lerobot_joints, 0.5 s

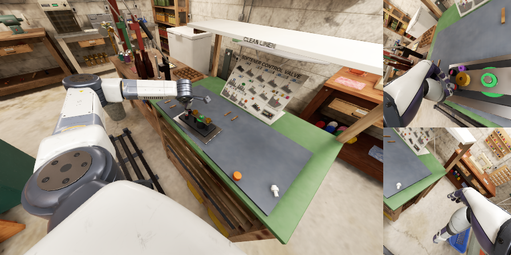R joints 72 110 -22 139 -68 87 -141, 290 -346 1195, 0 0 -100, 100 0 0, 96, tips 15 -12 123, 21 106 124, 4 106 125, -13 107 122, -28 104 102. L joints 85 70 -94 111 47 -77 70, 543 407 935, -7 16 -99, -90 -43 0, 3, tips 15 -35 124, 15 -61 125, 7 -44 66, -10 -41 58, -22 -41 52. Torso joints 688. Base. Head 37 47. Camera 114 48 1400, 54 41 -73, 60 -80 0
{"right_j1.pos": 72.0, "right_j2.pos": 110.3, "right_j3.pos": -21.9, "right_j4.pos": 139.1, "right_j5.pos": -68.2, "right_j6.pos": 86.9, "right_j7.pos": -141.3, "right_grip.pos": 100, "right_thumb_x.pos": 15.0, "right_thumb_y.pos": -12.0, "right_thumb_z.pos": 123.1, "right_index_x.pos": 21.1, "right_index_y.pos": 105.6, "right_index_z.pos": 124.2, "right_middle_x.pos": 4.0, "right_middle_y.pos": 106.3, "right_middle_z.pos": 125.3, "right_ring_x.pos": -12.5, "right_ring_y.pos": 106.7, "right_ring_z.pos": 121.6, "right_little_x.pos": -28.1, "right_little_y.pos": 104.4, "right_little_z.pos": 102.2, "left_j1.pos": 84.8, "left_j2.pos": 70.1, "left_j3.pos": -94.2, "left_j4.pos": 110.6, "left_j5.pos": 46.6, "left_j6.pos": -77.0, "left_j7.pos": 70.1, "left_grip.pos": 3, "left_thumb_x.pos": 15.2, "left_thumb_y.pos": -34.8, "left_thumb_z.pos": 124.1, "left_index_x.pos": 15.5, "left_index_y.pos": -60.9, "left_index_z.pos": 125.2, "left_middle_x.pos": 6.9, "left_middle_y.pos": -44.4, "left_middle_z.pos": 65.5, "left_ring_x.pos": -9.5, "left_ring_y.pos": -41.4, "left_ring_z.pos": 57.8, "left_little_x.pos": -21.6, "left_little_y.pos": -41.4, "left_little_z.pos": 52.4, "t1.pos": 688.5, "forward.pos": 0.0, "left.pos": 0.0, "turn_left.pos": 0.0, "pan.pos": 37.0, "tilt.pos": 47.0}

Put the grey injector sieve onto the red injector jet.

{"right_j1.pos": 72.1, "right_j2.pos": 110.4, "right_j3.pos": -22.1, "right_j4.pos": 139.2, "right_j5.pos": -68.2, "right_j6.pos": 86.7, "right_j7.pos": -141.3, "right_grip.pos": 100, "right_thumb_x.pos": 14.9, "right_thumb_y.pos": -12.0, "right_thumb_z.pos": 123.1, "right_index_x.pos": 21.1, "right_index_y.pos": 105.6, "right_index_z.pos": 124.3, "right_middle_x.pos": 3.9, "right_middle_y.pos": 106.3, "right_middle_z.pos": 125.3, "right_ring_x.pos": -12.6, "right_ring_y.pos": 106.7, "right_ring_z.pos": 121.6, "right_little_x.pos": -28.1, "right_little_y.pos": 104.3, "right_little_z.pos": 102.2, "left_j1.pos": 83.4, "left_j2.pos": 70.2, "left_j3.pos": -95.5, "left_j4.pos": 112.4, "left_j5.pos": 41.5, "left_j6.pos": -76.6, "left_j7.pos": 73.7, "left_grip.pos": 0, "left_thumb_x.pos": 15.6, "left_thumb_y.pos": -41.7, "left_thumb_z.pos": 121.9, "left_index_x.pos": 16.4, "left_index_y.pos": -54.2, "left_index_z.pos": 123.2, "left_middle_x.pos": 6.8, "left_middle_y.pos": -44.3, "left_middle_z.pos": 66.3, "left_ring_x.pos": -9.6, "left_ring_y.pos": -41.0, "left_ring_z.pos": 58.4, "left_little_x.pos": -21.3, "left_little_y.pos": -41.0, "left_little_z.pos": 53.1, "t1.pos": 689.1, "forward.pos": 0.0, "left.pos": 0.0, "turn_left.pos": 0.0, "pan.pos": 36.9, "tilt.pos": 47.0}
